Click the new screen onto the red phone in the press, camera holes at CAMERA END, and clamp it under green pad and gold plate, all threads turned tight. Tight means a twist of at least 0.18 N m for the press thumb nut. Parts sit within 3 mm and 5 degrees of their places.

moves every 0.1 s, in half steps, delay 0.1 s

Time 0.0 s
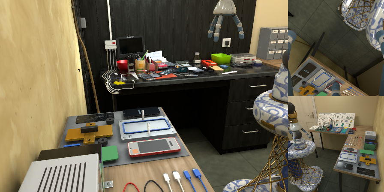C520 R586528501500600500541500409142t500418647i571541647m429541647e665465484

hold
B502500500
B509499500
B517498500
B525497500
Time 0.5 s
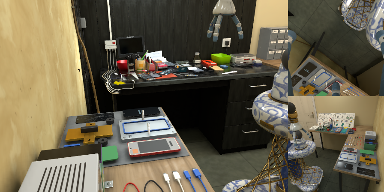C520 R584528500500600500541500409142t500418647i571541647m429541647e663465483

B532496500
B539495500
B543495499
B545495499
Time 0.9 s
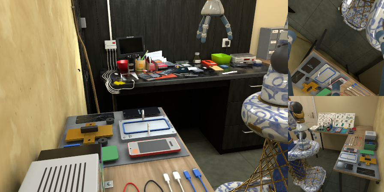C520 R569528496500600500541500409142t500418647i571541647m429541647e650465479

B546494500
B547494500
B544495500
B540496500
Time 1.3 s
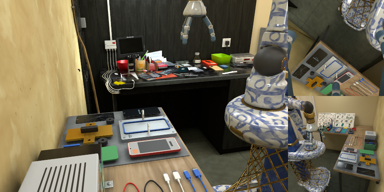C520 R549528490500600500541500409142t500418647i571541647m429541647e631465473

B535496500
B529496500
B521497500
B513499500
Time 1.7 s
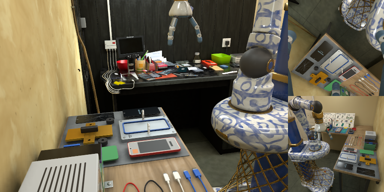C520 R535528485500600501541500409142t500418647i571541647m429541647e616465468

hold
hold
hold
hold
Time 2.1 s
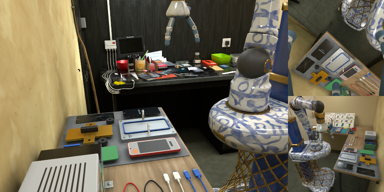C520 R534528485500600501541500409142t500418647i571541647m429541647e613465467

hold
hold
R500502496
R493510478500502500500t500506500i495497500m505497500
R488518455500506500500t500512500i490494500m510494500
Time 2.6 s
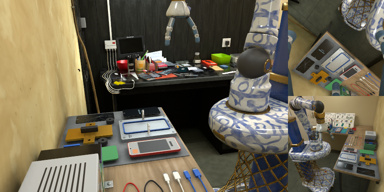C520 R534528484500600501541500409142t500418647i571541647m429541647e613465467

R481528431500508500500i490494500m510494500
R477536415498510500500t500509499i491495499m509495499
R474540409498510500500t500506500i497498500m503498500
R474540407498510500500i497498500m503498500
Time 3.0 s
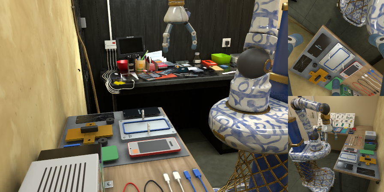C520 R530534471500600501536501407122t500430647i560534647m440534647e610464464

R474538407498510500500t500503502i489494501m511494501
R474540405498510502500t500496500i499499500m501499500
R474540405498510502500t500500499i499500500m501500500
R476540405498510500500i504503499m496503499
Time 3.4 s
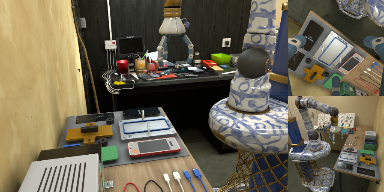C520 R524543450500600501529500404109t500434648i552530647m448530647e602462458

R474542405500510500500
R474544409500510502500t500501500
R476548411498508502500i501500500m499500500
R475552413498506500500
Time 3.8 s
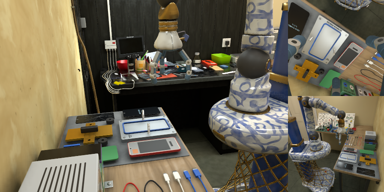C520 R518552430500600501521501402115t500434646i556533647m444533647e592462448

R475558415498504500500
R477562417498504502500
R477564421
R479564427
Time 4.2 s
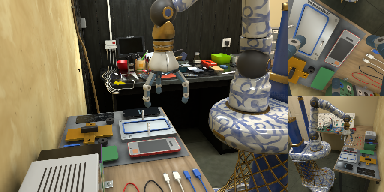C520 R513565411501600501518501402115t500434646i557533647m443533647e580464435

R482554441
R488540457
R493520478
hold
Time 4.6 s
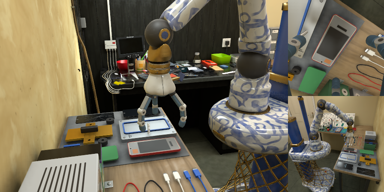C520 R509576398500600501517501402115t500434646i557533647m443533647e572469424

hold
hold
hold
hold
R500520498
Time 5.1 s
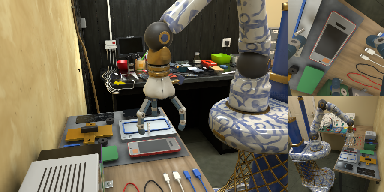C520 R509577397500600500517500402115t500434646i557533647m443533647e571469423

R500542496
R498558494
R500564492
R500556494e477522471
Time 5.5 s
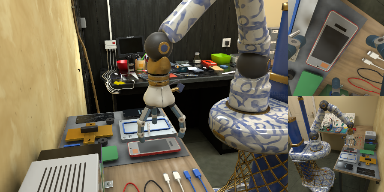C520 R509585397500600500517500402115t500434646i557533647m443533647e568472420

R500544498
R500536500
R500528500
R500516500
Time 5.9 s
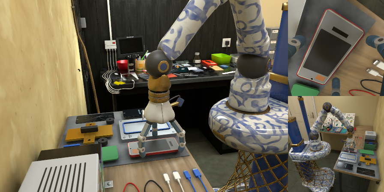C520 R509596396500600500517500402115t500434646i557533647m443533647e563476415

hold
hold
R500500500t500503500i498499500m502499500
Rt500509500i493496500m507496500
Rt500512500i490494500m510494500
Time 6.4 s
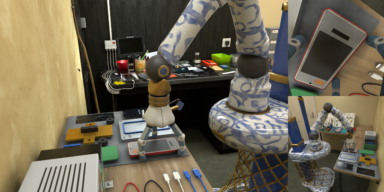C520 R509598396500600500517500402115t500435646i557533647m443533647e562477414

Rt500510500i490494500m510494500
Rt500495500i490494500m510494500
Ri490494500m499500500
Ri490493500m497501500
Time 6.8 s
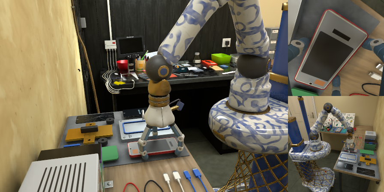C520 R509598396500600500517500402097t500442647i548528647m452528647e562477414

Rt500504500i498498500m503498500
Rt500510500i496497499m511494499
Rt500513500i492495499m516491499
Ri491494499m512492499
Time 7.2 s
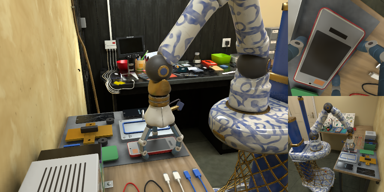C520 R509598396500600500517500402091t500439646i541524647m455527647e562477414

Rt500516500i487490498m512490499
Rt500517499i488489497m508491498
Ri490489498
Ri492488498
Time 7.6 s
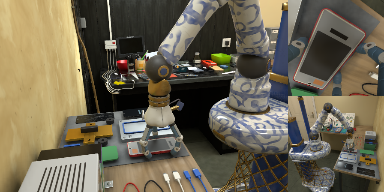C520 R509598396500600500517500402082t500441646i536524646m463525646e562477414

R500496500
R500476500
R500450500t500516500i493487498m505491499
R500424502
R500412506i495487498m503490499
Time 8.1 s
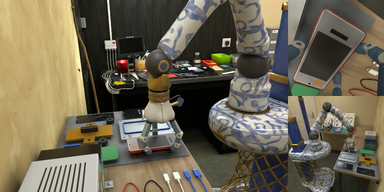C520 R509593396500600500518500402081t500441646i535524646m464525646e565475416

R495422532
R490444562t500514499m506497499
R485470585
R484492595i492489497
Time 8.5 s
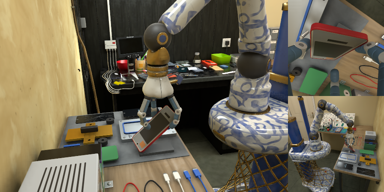C520 R508577403500600500517500402075t500445647i537524646m467516645e572469425

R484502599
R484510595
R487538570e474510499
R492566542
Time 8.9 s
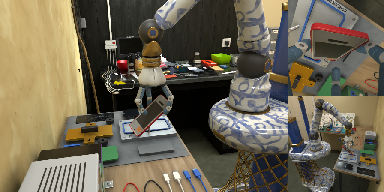C520 R504577424500600499517499402072t500446646i538524646m472516645e570468432

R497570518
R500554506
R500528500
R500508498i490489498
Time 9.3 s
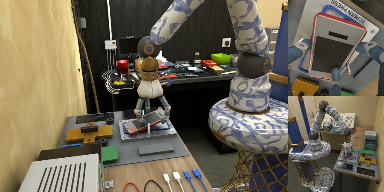C520 R503590429500600500517500402072t500446646i538524646m472516645e562472429

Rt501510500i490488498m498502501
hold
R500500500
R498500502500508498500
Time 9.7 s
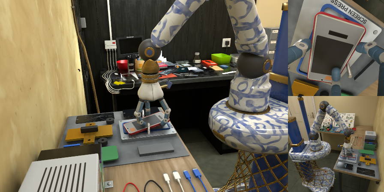C520 R503591429499600500517500402072t500446647i538524646m472517644e562472429

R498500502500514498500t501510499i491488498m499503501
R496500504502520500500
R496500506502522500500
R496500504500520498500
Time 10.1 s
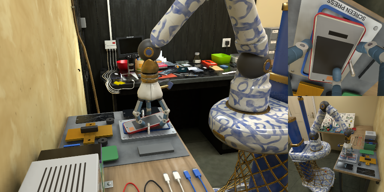C520 R503591430499600500506500400072t500447646i538525646m472518644e562472428

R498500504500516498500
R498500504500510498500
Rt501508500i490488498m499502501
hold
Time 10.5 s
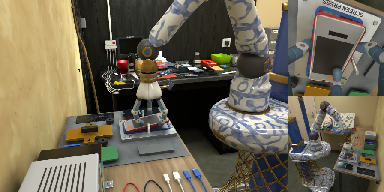C520 R502591430500600499496499400072t500447646i538525646m472518644e561472428

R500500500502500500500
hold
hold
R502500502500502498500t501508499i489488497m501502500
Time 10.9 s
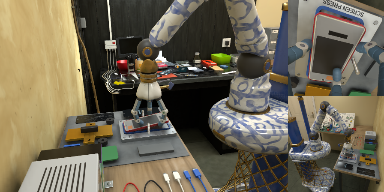C520 R502591430500600500496500400072t500447647i538525646m472519645e561472428

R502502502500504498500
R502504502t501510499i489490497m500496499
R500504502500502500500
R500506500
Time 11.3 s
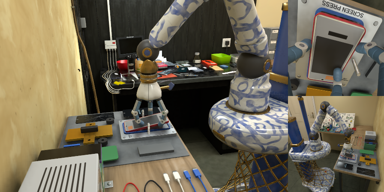C520 R503592431500600500494500400071t500447646i537525646m472519644e561473428

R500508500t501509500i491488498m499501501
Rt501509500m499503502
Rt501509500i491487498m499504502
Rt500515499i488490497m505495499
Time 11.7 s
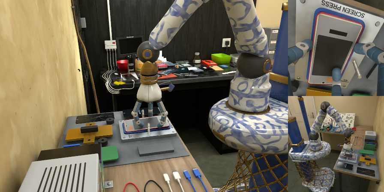C520 R503593431500600500493500400069t500448647i535523646m471519645e560473427

hold
hold
R500500500t500513499i489487497
R500502498
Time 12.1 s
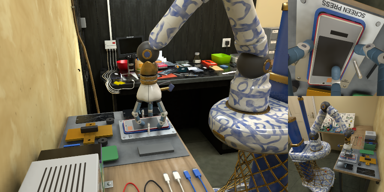C520 R503593431500600500494500400064t500450647i534525646m476514644e560473427

R498504498
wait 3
Rt500506499i494493498
Rt500501500i500501500
Rt500499500i501501500m499501500
Rt500499500i502501500m498501500
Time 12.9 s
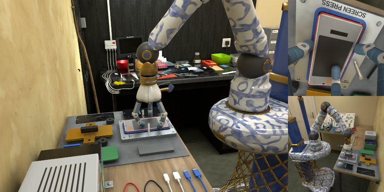C520 R502594431500600500494500400064t500449647i534525647m477513643e559473427

Rt500498500i503502500m497502500
Rt500498500i503502500m497502500
R500500500t500492500i510504500m487508502
Rt500487500i515505500m477514503
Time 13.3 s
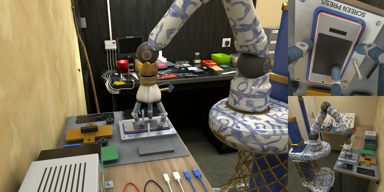C520 R502594431500600500494500400069t500447647i536526646m474515643e559474427

Rt500486500i516505500m474515503
Rt500492500
Rt500499500i506501500m488507500
Rt500503500m493504500
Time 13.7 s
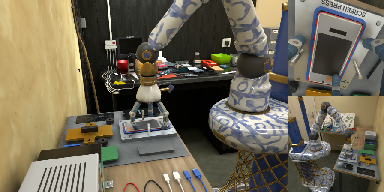C520 R502594431500600500494500400104t500433647i550531647m453527647e559474427

Rt500504500m497501500
Rm500500499
Rm501499500
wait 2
R500474500
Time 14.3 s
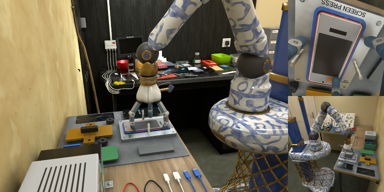C520 R502594431500600500494500400110t500436647i554531647m445531647e559474427

R500448504498500500500
R499430518498496502500
R495430538498492500500
R489462568498486500500
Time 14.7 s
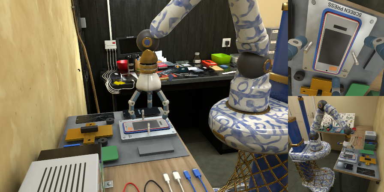C520 R502582433500600499496499400110t500436647i554531647m445531647e565470431

R486498594498480500500
R484514603498478500500e467510523
R486516600498478500500
R489514580500482500500
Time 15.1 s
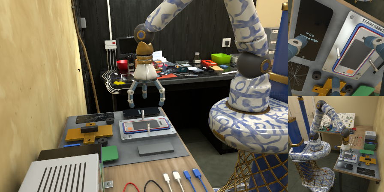C520 R499581453500600496510496401110t500436647i554531647m445531647e563470437

R494510560500488500500
R497504530
R500502508502498500500
hold
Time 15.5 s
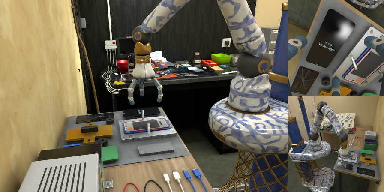C520 R498583464501600496518496402110t500436647i554531647m445531647e558472442

hold
R500524498
R502548498
R502556498
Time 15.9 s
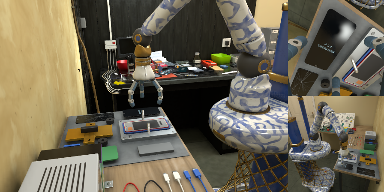C520 R498587463501600497518497402110t500436647i554531647m445531647e557472441

R502550500
R502544500
R500534500
R500520500
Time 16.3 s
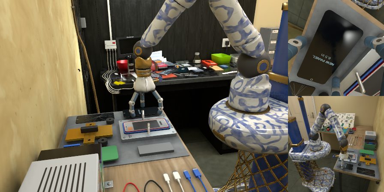C520 R499597463501600497518496402110t500436647i554531647m445531647e550476442

hold
hold
Rt500502500i498499500m502499500
Rt500508500i493496500m507496500
Rt500511500i490494500m510495500
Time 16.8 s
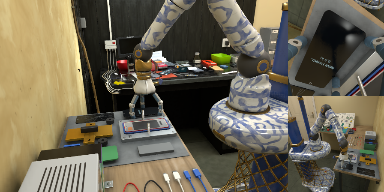C520 R499599463501600497518497402110t500437647i554531647m446531647e549477442

Rt500499500i490494500m510495500
Ri490494500m510494500
Rt500501500i499500500m501499500
Rt500507500i496498500m503498500
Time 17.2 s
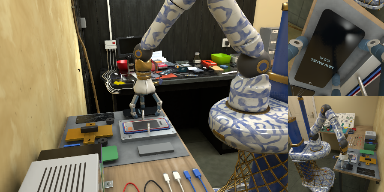C520 R499599463501600497518497402093t500437647i543525647m456526647e549477442

Rt500509500i497498500m503498500
Ri496497499m504498499
hold
hold
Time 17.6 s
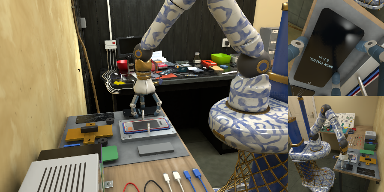C520 R499599464501600497518497402087t500439647i540523647m459524647e549477442

Ri499499500m501499500
hold
hold
R500476496
R500448496
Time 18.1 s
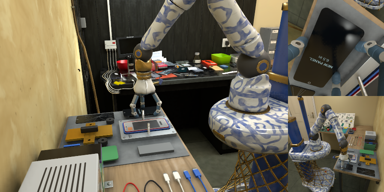C520 R499599464501600497518497402085t500439647i539523646m460523646e549477442

R502424500t500507500i496496500m504496500e546472494
R502412496e552470494
R503420468
R506440438
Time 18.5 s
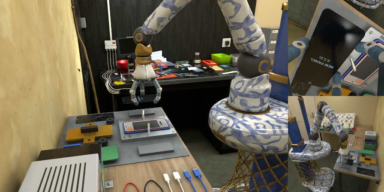C520 R499582462500600497518497402083t500442647i538524647m461524647e558472441

R509468416
R514490404
R514500398
R514508402
